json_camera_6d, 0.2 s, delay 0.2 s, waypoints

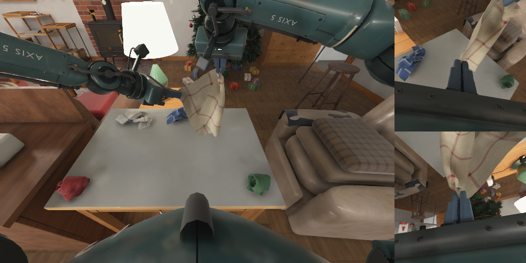R 70 -192 437, 15 18 97, -97 -18 18, 2. L -67 -121 470, 67 -3 74, 63 55 -55, 2. Base. Head 0 45. Camera 1321, 0 -71 -71
{"right": {"position": [0.070, -0.192, 0.437], "rotation": [-0.205, 0.967, -0.150, -0.967, -0.177, 0.182], "gripper": 0.002}, "left": {"position": [-0.067, -0.121, 0.470], "rotation": [0.393, -0.834, -0.388, 0.631, 0.552, -0.545], "gripper": 0.002}, "base": [0.000, 0.000, 0.000], "head": [-0.001, 0.786]}

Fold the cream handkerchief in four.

{"right": {"position": [0.068, -0.184, 0.442], "rotation": [-0.206, 0.967, -0.149, -0.967, -0.178, 0.183], "gripper": 0.003}, "left": {"position": [-0.071, -0.136, 0.460], "rotation": [0.486, -0.809, -0.330, 0.582, 0.581, -0.568], "gripper": 0.003}, "base": [0.000, 0.001, 0.000], "head": [-0.001, 0.791]}
